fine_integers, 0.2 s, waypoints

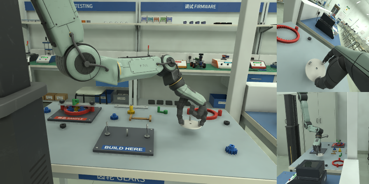R 401 -465 70, -1 0 -100, -10 -100 1, 43, tips 19 14 149, 19 98 150, 8 54 76, -14 51 68. Base. Camera -361 -301 415, 96 8 -29, 8 -100 2
40073,-46519,6993,31328,-1549,-97,4327,1906,1362,14870,1941,9780,14990,785,5418,7607,-1370,5141,6756,0,0,0

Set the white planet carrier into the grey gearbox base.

39521,-43702,8445,31293,2379,-30,2844,1957,2609,14770,2049,8604,14894,786,5374,7635,-1420,5229,6736,1,0,0
